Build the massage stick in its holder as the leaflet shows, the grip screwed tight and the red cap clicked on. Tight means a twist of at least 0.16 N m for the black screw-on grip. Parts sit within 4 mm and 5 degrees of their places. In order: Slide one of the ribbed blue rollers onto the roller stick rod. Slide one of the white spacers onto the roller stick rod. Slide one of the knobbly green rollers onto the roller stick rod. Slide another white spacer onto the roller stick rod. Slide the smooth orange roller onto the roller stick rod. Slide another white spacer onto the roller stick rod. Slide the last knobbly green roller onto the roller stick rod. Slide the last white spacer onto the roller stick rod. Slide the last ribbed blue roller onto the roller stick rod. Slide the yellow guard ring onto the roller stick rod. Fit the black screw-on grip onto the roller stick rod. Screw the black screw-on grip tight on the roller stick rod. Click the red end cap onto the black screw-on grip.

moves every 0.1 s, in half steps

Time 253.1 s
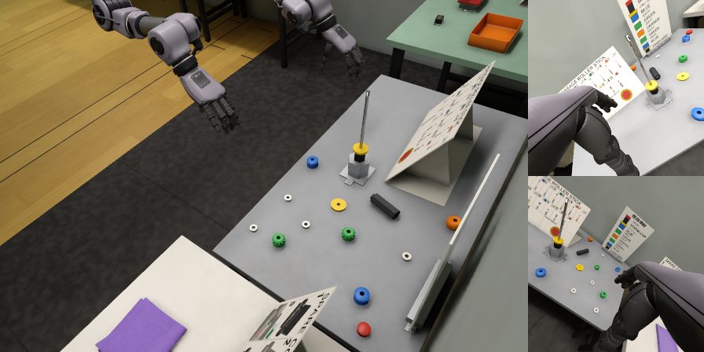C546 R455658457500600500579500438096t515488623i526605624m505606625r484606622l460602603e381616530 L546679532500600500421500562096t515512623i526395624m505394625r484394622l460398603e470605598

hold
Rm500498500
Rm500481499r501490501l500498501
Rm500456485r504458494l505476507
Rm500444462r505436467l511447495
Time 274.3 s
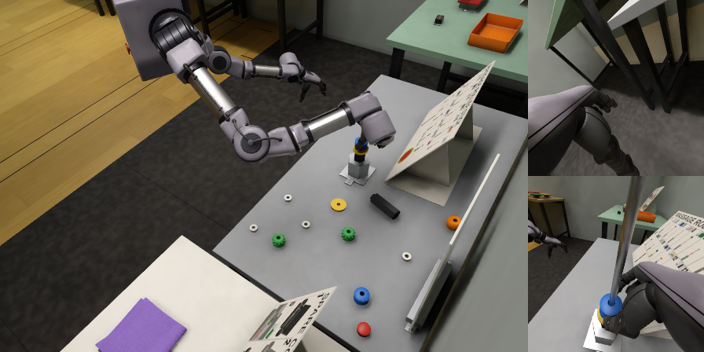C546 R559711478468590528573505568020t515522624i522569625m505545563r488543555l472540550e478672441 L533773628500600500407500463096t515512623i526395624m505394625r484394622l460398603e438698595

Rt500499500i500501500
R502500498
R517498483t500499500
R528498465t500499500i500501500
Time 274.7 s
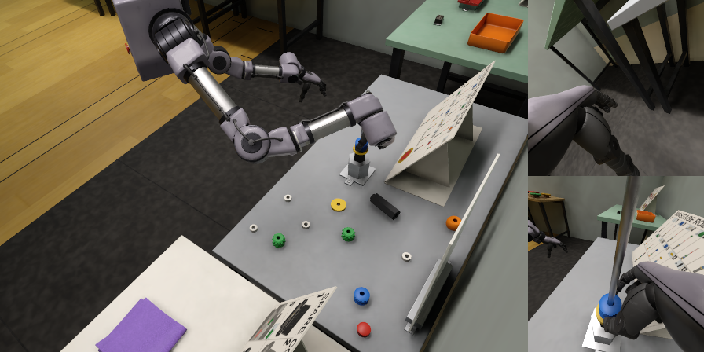C546 R560711476467590528573505568022t515520624i523571626m505545563r488543555l472540550e479672442 L533773628500600500407500463096t515512623i526395624m505394625r484394622l460398603e438698595

R523498447500498500500t500497500i500503500
R501504434498494500500t500494500i501507500m500499504r500498504l500499503
R460516424498488500500t500494500i501507500m500498507r500497506l500499504
R424526422500484500500m500498508r500498507l500499504
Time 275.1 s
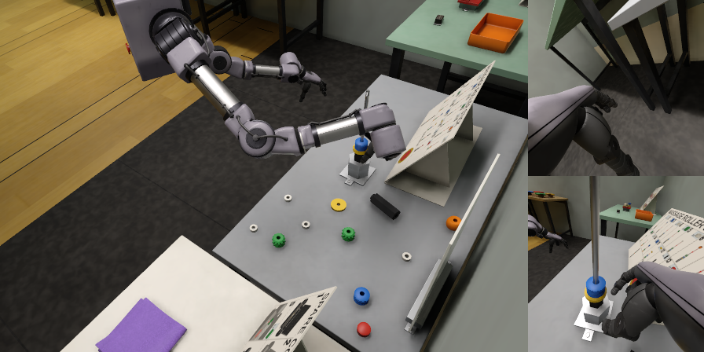C546 R560712463466590527570505571029t515516624i523577626m505543566r488541558l473539553e480668440 L533772628500600500407500463096t515512623i526395624m505394625r484394622l460398603e438698595

R408530423500482500500m500500506r500499506l500499505
R406530423500482500500m500501505r500500505l500499504
R410528425500482500500l500499504
R408528425500482500500r500500502
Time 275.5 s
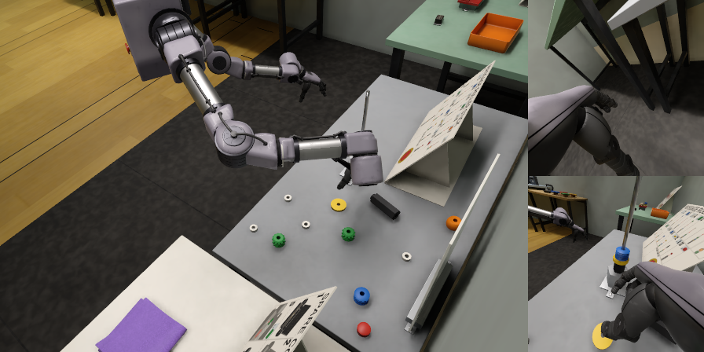C546 R540719446463591521560505580032t515514624i523579625m505543573r489540565l473538558e468655425 L533773628500600500407500463096t515512623i526395624m505394625r484394622l460398603e438698595

R408530425500482500500
R408530425500484500500
R419536434502486502500
R433542444500486502500
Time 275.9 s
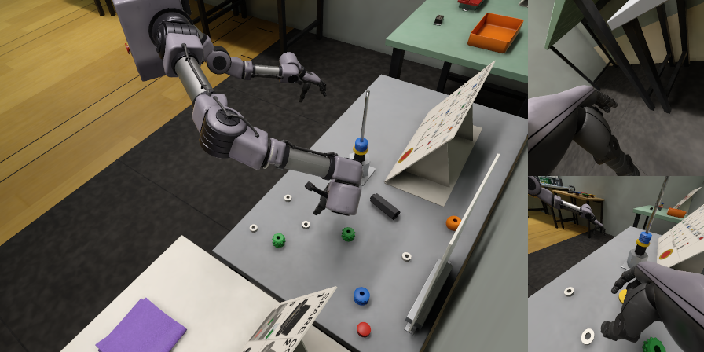C546 R521726430461591517550505587032t515514624i523579625m505544574r489540566l473538559e464642419 L533773627500600500407500463096t515512623i526395624m505394625r484394622l460398603e438698595

R456548468
R481544487500496500500
R494526498
hold
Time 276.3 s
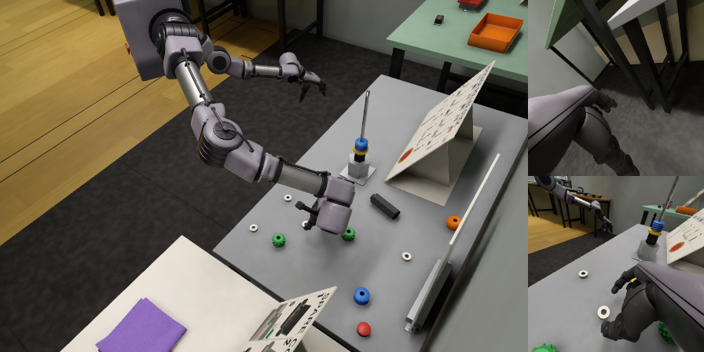C546 R515734425461591516546504589032t515514624i523579625m505544574r489540566l473538559e461650420 L533773628500600500407500463096t515512623i526395624m505394625r484394622l460398603e438698595

hold
hold
R496510504t500502500i500498500
R492518506t500505500i499495500
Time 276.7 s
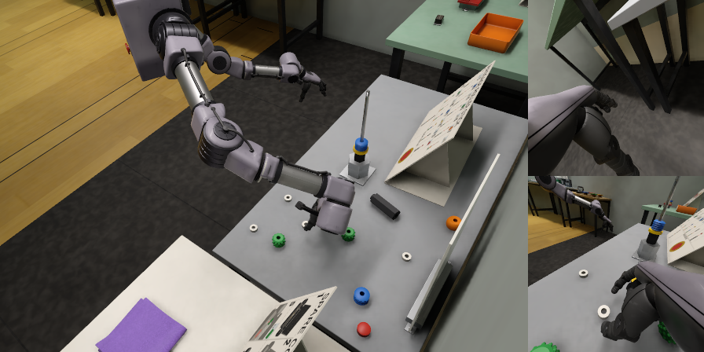C546 R515735425461591516546505589032t515514624i523579625m505544574r489540566l473538559e461650420 L533773628500600500407500463096t515512623i526395624m505394625r484394622l460398603e438698595

R490524505
R492524504t500504500i499495500
R496522504t500504500i499495500
R498518502i500495500
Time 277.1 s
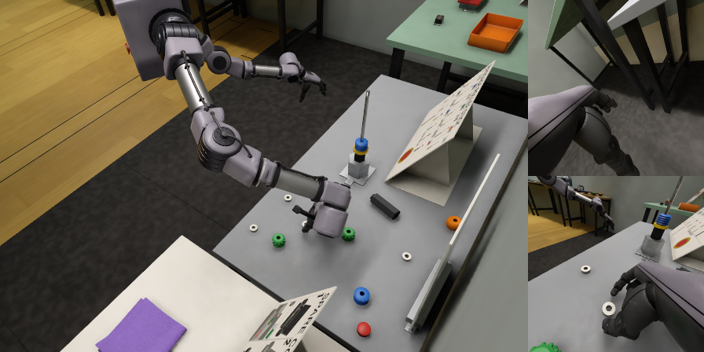C546 R513740426461591516546505589024t515519624i523572626m505544574r489540566l473538559e460655421 L533773628500600500407500463096t515512623i526395624m505394625r484394622l460398603e438698595

R498514500t500504500i500495500
Rt500504500i500495500
Rt500504500i500495500
R500502500t500504500i500495500
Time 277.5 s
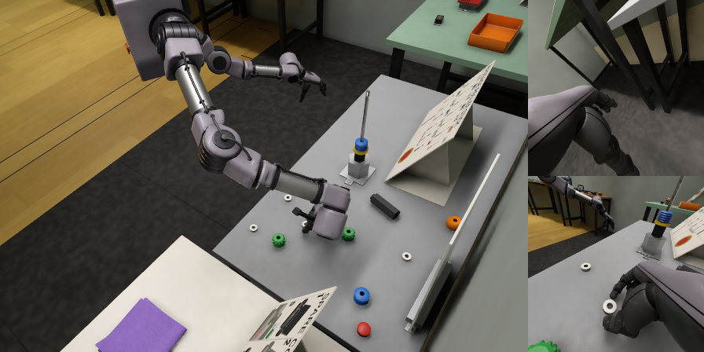C546 R513742426461591515546505589018t516522624i522566626m505544574r489540566l473538559e460657422 L533773628500600500407500463096t515512623i526395624m505394625r484394622l460398603e438698595

Rt499505500i499495500
Rt499505500i499495500
Rt499506500i499495500
Rt499506500i499495500
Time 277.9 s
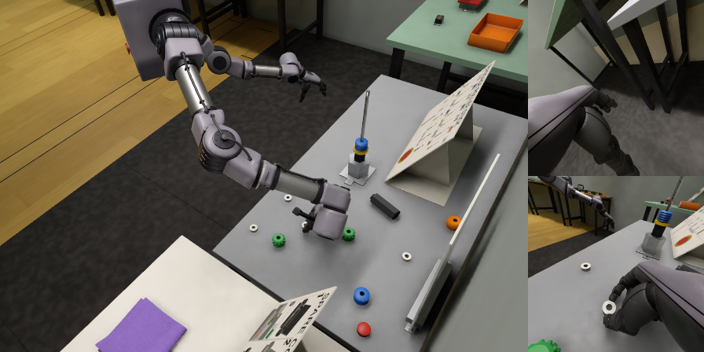C546 R513741426460591515546505589012t516525625i522561626m505544574r489540566l473538559e460657422 L533773627500600500407500463096t515512623i526395624m505394625r484394622l460398603e438698595

Rt499504500
Rt500506498i500496498
R500500502t500511497i500492497m500500497r500500497l500500498
R500482502t500513496i499491496
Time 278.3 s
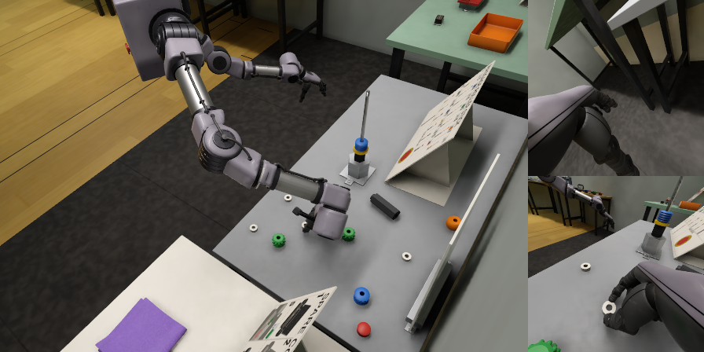C546 R513741426460591515546505589010t515527625i522559626m505544573r489540566l473538559e460656422 L533773628500600500407500463096t515512623i526395624m505394625r484394622l460398603e438698595

R502456502t500510498i499491497m500500497r500500497l500500497
R520432509500502500500t501506499i499494498m500500497r500500497
R543422522500506502500t502505499m500500497r500500497l500500498
R564418539500508502500t503505499m500500497l500501498
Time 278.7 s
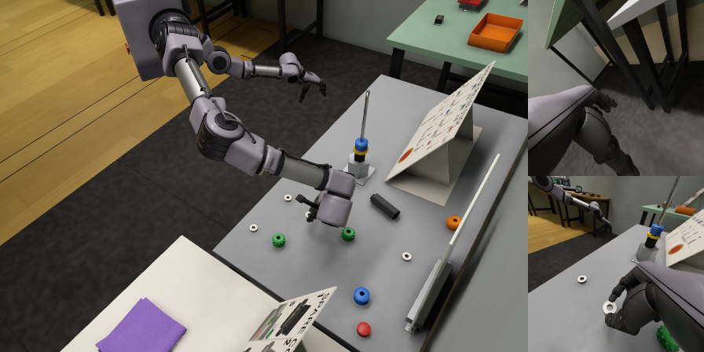C546 R517729428460591516547506588009t514527624i522559626m505544569r489540561l473538556e463642419 L533773627500600500407500463096t515512623i526395624m505394625r484394622l460398603e438698595

R578418550502512500500r500501498
R583418552502512500500i500495498r500501499
R584420550500512500500t501507499i499494498
R581418552500512500500t501508498i499493498m500500499l500500499
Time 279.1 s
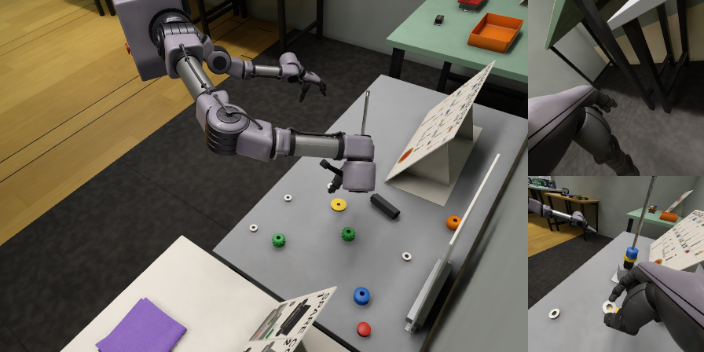C546 R535711439462590519555506584010t516527625i522559625m505544567r488541560l473539554e467641420 L533773628500600500407500463096t515512623i526395624m505394625r484394622l460398603e438698595

R575416552502512500500t501509498i499492497m500501498r500501499l500501499
R573414552500512498500t501510498i499490497r500501498l500501498
R569412552500514500500m500500497
R563406553500514500500t502511497i499489496m500500498r500501498l500501498
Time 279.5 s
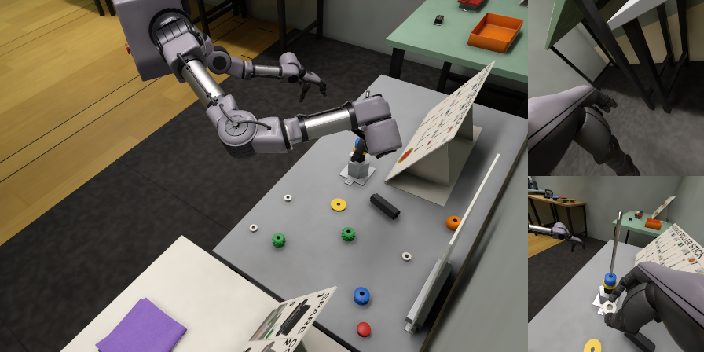C546 R551692451464590523562506578009t515527625i522559626m505545565r488542558l472540553e475650427 L533773628500600500407500463096t515512623i526395624m505394625r484394622l460398603e438698595

R557404553500512500500m500500498r500501498
R553402553500512500500
R549400555500514500500
R539408554500512500500
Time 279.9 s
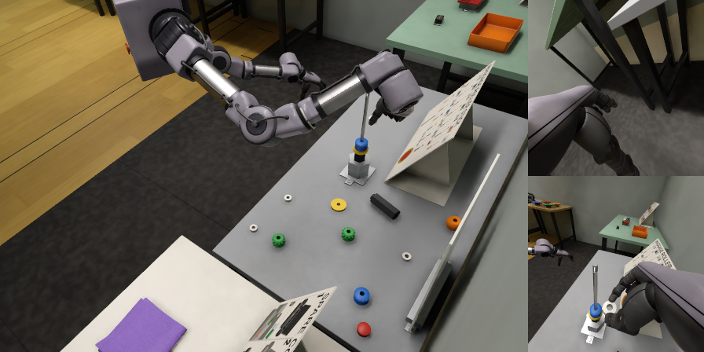C546 R563670463466591526570506571009t515527624i521559625m505545563r488543556l472540551e488654439 L533773628500600500407500463096t515512623i526395624m505394625r484394622l460398603e438698595

R527420551500510500500
R506446544
R486472535500502500500
R485492519
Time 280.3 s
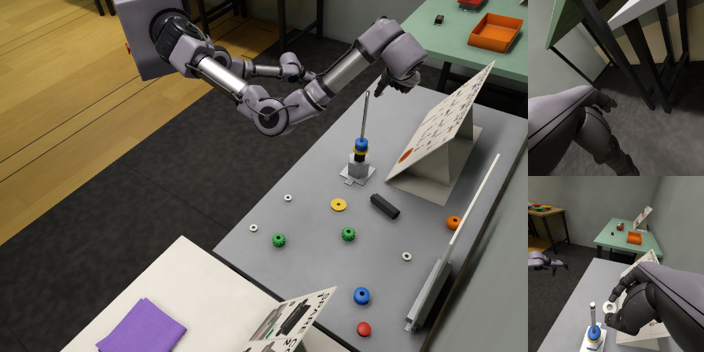C546 R565657472468591527574506568009t515527624i521559625m505545563r488543556l472540551e493653444 L533772628500600500407500463096t515512623i526395624m505394625r484394622l460398603e438698595

Rt503508499i499493498
Rt503507499i499494498
R502500500502500500500t503505499i500495498m500500502r500499502l500499501
R500500500m500500503r500499503l500499502
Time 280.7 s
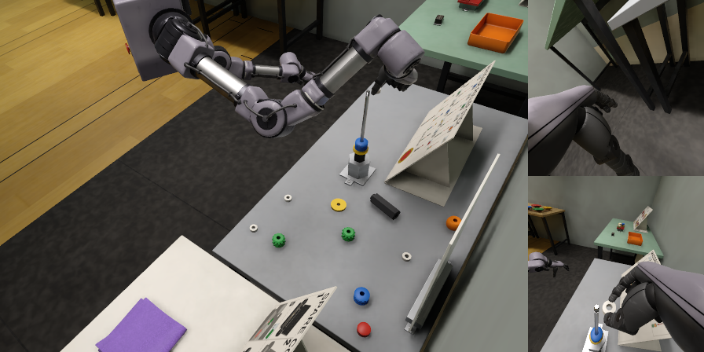C546 R564657473468590528574505568010t516527625i522559626m505545564r488543556l472540551e493653443 L533772628500600500407500463096t515512623i526395624m505394625r484394622l460398603e438698595

Rt501506499r500499503
Rm500499502r500499502l500499502
hold
hold
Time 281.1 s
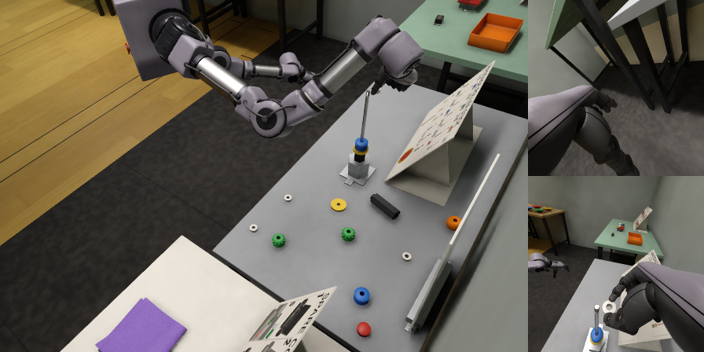C546 R564657473468590528574505568010t516527625i522559625m505544567r488541559l473539554e493653443 L533773628500600500407500463096t515512623i526395624m505394625r484394622l460398603e438698595

R494500506
R487500513
R485502517
R485502517
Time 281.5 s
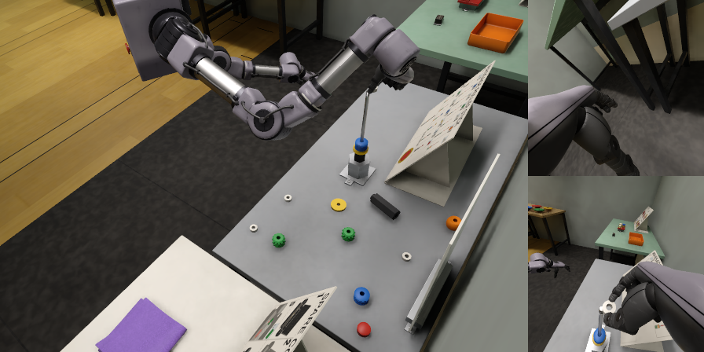C546 R562657475468590528574505568010t516527625i522559625m505544567r488541559l473539554e491653441 L533773628500600500407500463096t515512623i526395624m505394625r484394622l460398603e438698595

R487502513
R492504508
R498506504
R500508502
